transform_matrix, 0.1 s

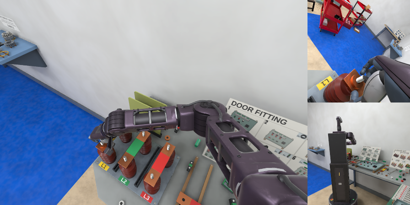R 424 144 146, 0 -1 -100, 43 90 -1, 24, tips 13 14 91, 13 65 91, 5 36 60, -8 34 53, -18 32 47. Base. Head -9 49. Camera 129 -13 705, 65 -10 -75, -15 -99 0
matrix: -0.904 0.427 -0.005 0.424 0.427 0.904 -0.009 0.144 0.000 -0.010 -1.000 0.146; gripper: 0.024; thumb: 0.013 0.014 0.091; index: 0.013 0.065 0.091; middle: 0.005 0.036 0.060; ring: -0.008 0.034 0.053; little: -0.018 0.032 0.047
base: 0.000 0.000 0.000
head: -0.151 0.852

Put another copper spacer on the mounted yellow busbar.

matrix: -0.904 0.427 -0.005 0.424 0.427 0.904 -0.009 0.145 0.000 -0.010 -1.000 0.157; middle: 0.005 0.036 0.062; ring: -0.009 0.034 0.055; little: -0.017 0.032 0.048
